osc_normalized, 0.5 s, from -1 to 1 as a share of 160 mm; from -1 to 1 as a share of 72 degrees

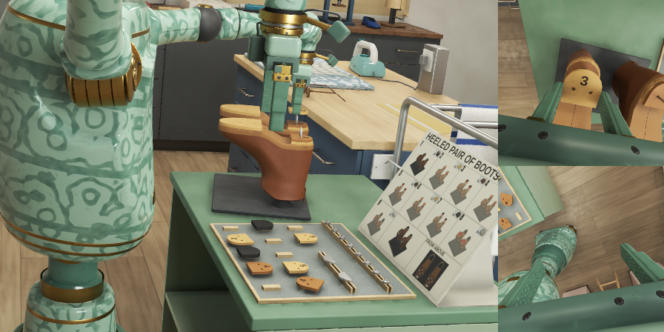R 319 -352 432, 0 0 -100, 0 -100 0, 110. L 506 597 241, -1 0 -100, -6 -100 0, 52. Base. Camera 160 -1557 702, 11 95 -28, 99 -8 10

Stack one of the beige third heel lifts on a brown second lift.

[0.000, 0.000, 0.000, 0.000, 0.000, 0.000, -1.00, 0.003, -0.002, -0.078, 0.000, 0.000, 0.000, 0.24, 0.000, 0.000, 0.000]
